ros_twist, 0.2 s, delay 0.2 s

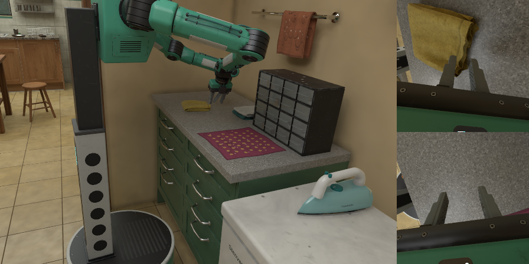R 518 -15 1038, 1 34 -94, 99 -13 -4, 51. L 634 238 969, -54 11 -84, 82 -17 -55, 22. Base. Camera -233 -1357 1485, 41 83 -38, 91 -42 5

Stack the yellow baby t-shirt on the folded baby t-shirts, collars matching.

right_twist: {linear: {x: 0.000, y: 0.000, z: 0.000}, angular: {x: 0.00, y: 0.00, z: 0.00}}
right_gripper: {position: 0.051}
left_twist: {linear: {x: -0.048, y: 0.009, z: 0.083}, angular: {x: -0.07, y: -0.42, z: -0.02}}
left_gripper: {position: 0.033}
cmd_vel: {linear: {x: 0.000, y: 0.000}, angular: {z: 0.00}}
